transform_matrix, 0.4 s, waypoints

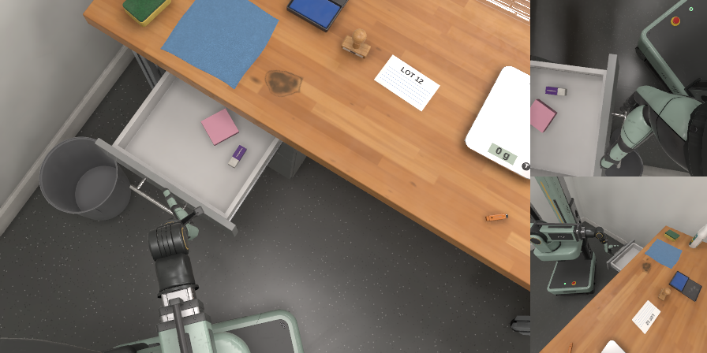R 46 532 104, -17 81 -55, 27 -50 -82, 63, tips 15 -7 125, 15 98 126, 7 44 74, -10 40 66. Camera 207 233 1491, 4 23 -97, 98 -21 -1
matrix: 0.947 0.270 -0.172 0.046 0.291 -0.502 0.815 0.532 0.134 -0.822 -0.554 0.104; gripper: 0.063; thumb: 0.015 -0.007 0.125; index: 0.015 0.098 0.126; middle: 0.007 0.044 0.074; ring: -0.010 0.040 0.066

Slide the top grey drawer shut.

matrix: 0.943 0.283 -0.174 0.058 0.300 -0.502 0.811 0.544 0.142 -0.817 -0.558 0.104; index: 0.015 0.100 0.126; ring: -0.010 0.041 0.065
